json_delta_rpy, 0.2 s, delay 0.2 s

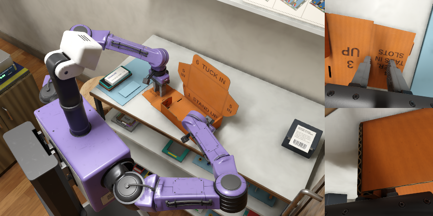R 543 -142 31, 61 5 -79, -4 100 4, 13. L 520 181 18, 0 -4 -100, -2 100 -4, 35. Base. Camera -122 -623 1131, 40 49 -77, 77 -63 0

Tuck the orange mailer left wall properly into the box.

{"right": {"grip": 0.08}, "left": {"position": {"x": 27.4, "y": 5.0, "z": 21.2}, "rotation": {"roll": -7.9, "pitch": -0.3, "yaw": 0.1}, "grip": 0.00}}
